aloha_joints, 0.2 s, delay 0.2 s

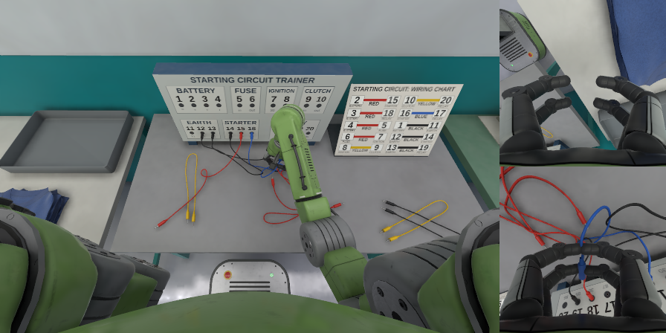R joints -14 -16 66 60 47 -135 -2, 496 -108 929, 8 -3 -100, 42 91 1, 0, tips 19 -7 128, 18 4 127, -18 8 128, -18 -11 132. L joints 71 3 68 38 129 142 -62, 252 643 976, 7 -4 -100, 45 89 0, 33, tips 19 25 131, 18 -24 131, -18 -24 131, -18 24 131. Torso joints 762. Base. Head 0 60. Camera 99 2 1592, 50 0 -87, 0 -100 0
[1.244, 0.051, 1.195, 0.663, 2.249, 2.484, -1.086, 0.26, 0.019, 0.025, 0.131, 0.018, -0.024, 0.131, -0.018, -0.024, 0.131, -0.018, 0.024, 0.131, -0.238, -0.277, 1.159, 1.045, 0.828, -2.353, -0.043, 0.00, 0.019, -0.007, 0.128, 0.018, 0.004, 0.127, -0.018, 0.008, 0.128, -0.018, -0.011, 0.132, 0.762, 0.000, 0.000, 0.000, 0.001, 1.047]

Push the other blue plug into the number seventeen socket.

[1.244, 0.051, 1.194, 0.663, 2.249, 2.484, -1.087, 0.26, 0.019, 0.025, 0.131, 0.018, -0.024, 0.131, -0.018, -0.024, 0.131, -0.018, 0.024, 0.131, -0.183, 0.031, 0.881, 0.944, 0.759, -2.194, -0.618, 0.00, 0.019, 0.007, 0.118, 0.018, -0.017, 0.111, -0.018, -0.017, 0.111, -0.018, 0.019, 0.108, 0.762, 0.000, 0.000, 0.000, 0.001, 1.047]
